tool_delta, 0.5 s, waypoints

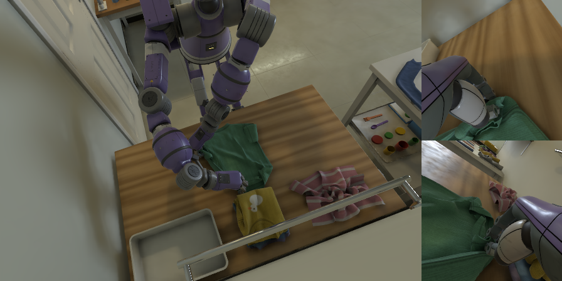R 5 840 286, 27 96 1, 96 -27 4, 0, tips 17 49 121, 22 59 126, 4 54 124, -13 50 122. L -145 857 455, -1 100 -1, 80 1 60, 0, tips 16 -44 122, 20 -59 125, 5 -57 125, -12 -53 122. Base. Camera 872, -10 86 50, 99 11 0

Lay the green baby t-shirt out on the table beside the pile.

R500500500t503521489i497477490m500492496r500500500 L500503496499501501500t503476487i500519492m500509496r500502500 B500500500
